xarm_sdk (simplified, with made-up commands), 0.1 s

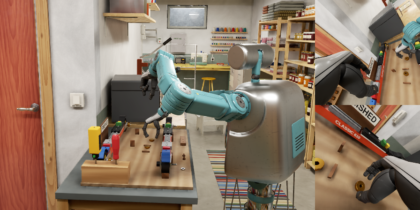R 621 78 931, 0 0 -100, 96 27 0, 44, tips 15 18 124, 24 76 126, 6 77 125. L 455 313 1217, 17 -4 -98, -95 25 -18, 22, tips 15 -21 124, 16 -73 126, 6 -43 74. Base. Camera -526 1469 1495, 61 -76 -21, -78 -63 1
right.set_servo_cartesian([620.5, 78.1, 930.5, -180.0, -0.1, 105.4])
right.set_gripper_position(389)
right.move_thumb(15.2, 17.6, 124.4)
right.move_index(23.6, 76.4, 125.6)
right.move_middle(6.0, 76.8, 125.1)
left.set_servo_cartesian([455.3, 313.4, 1217.4, -169.7, 0.3, -105.0])
left.set_gripper_position(195)
left.move_thumb(15.1, -21.0, 124.0)
left.move_index(15.7, -72.8, 125.9)
left.move_middle(5.9, -43.3, 74.0)
base.move(0.0, 0.0, 0.0)

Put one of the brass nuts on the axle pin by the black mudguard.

right.set_servo_cartesian([620.5, 78.1, 915.5, -180.0, 0.0, 105.9])
right.set_gripper_position(388)
right.move_thumb(15.0, 17.8, 124.4)
right.move_index(23.6, 76.9, 125.3)
left.set_servo_cartesian([455.2, 313.3, 1217.4, -169.7, 0.3, -105.0])
left.set_gripper_position(194)
left.move_thumb(15.0, -21.1, 124.0)
left.move_index(15.7, -72.5, 125.9)
left.move_middle(6.0, -43.4, 74.7)
base.move(0.0, -0.2, 0.0)
